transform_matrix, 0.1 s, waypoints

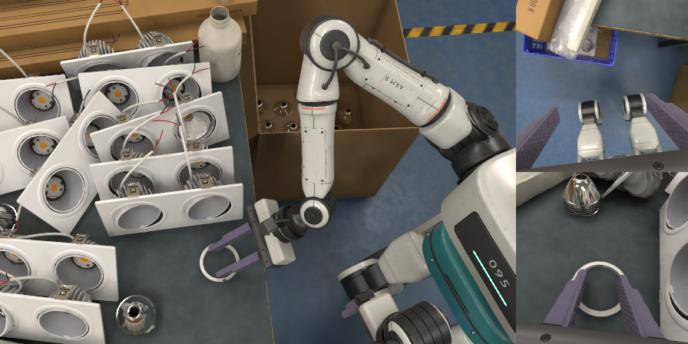R 529 -259 17, 74 -9 -67, -12 -99 0, 45. L 369 23 178, 0 0 -100, 0 -100 0, 128. Camera 624 0 1117, -21 -34 -92, -91 40 6
right matrix: 0.667 -0.119 0.735 0.529 -0.082 -0.993 -0.087 -0.259 0.740 -0.002 -0.672 0.017; gripper: 0.045
left matrix: 1.000 0.000 0.000 0.369 0.000 -1.000 0.000 0.023 0.000 0.000 -1.000 0.178; gripper: 0.128

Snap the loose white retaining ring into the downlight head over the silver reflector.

right matrix: 0.663 -0.112 0.740 0.529 -0.077 -0.994 -0.081 -0.259 0.745 -0.003 -0.667 0.017; gripper: 0.053
left matrix: 1.000 0.000 -0.001 0.369 0.000 -1.000 0.000 0.023 -0.001 0.000 -1.000 0.178
